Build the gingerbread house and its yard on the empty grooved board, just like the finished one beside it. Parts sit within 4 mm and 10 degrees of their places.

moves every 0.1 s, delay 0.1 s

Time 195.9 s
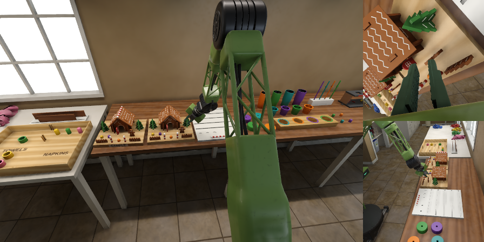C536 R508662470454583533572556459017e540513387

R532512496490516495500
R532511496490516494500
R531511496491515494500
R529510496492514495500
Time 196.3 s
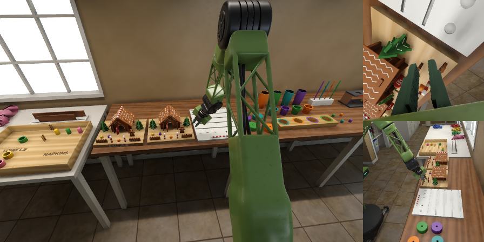C536 R522667468468590529563544436017e543513388

R527510496492514495500
R527510496492514495500
R528510495491513496500
R529510495491513496500
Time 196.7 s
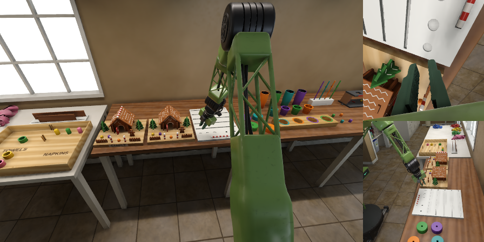C536 R535672467480595524550531419017e546514389

R530510495492514495500
R531512494491515495500
R533513494491515495500
R533512495491514495500
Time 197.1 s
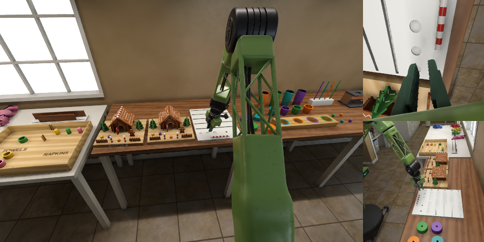C536 R547676464489598514534517408017e551517392

R529511494492513495500
R525511495493511496500
R521510496495509497500
R516509497497506498500
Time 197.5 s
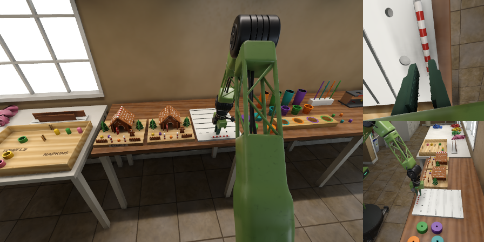C536 R560681462497600503516504401017e556522396

R510508498498503498500
R505504499499502499500
hold
R500500500500500500500
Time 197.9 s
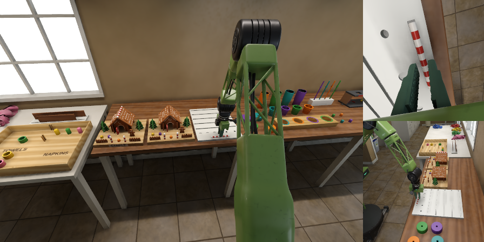C536 R565684461500600500510500401017e558525397

hold
hold
hold
R501505500
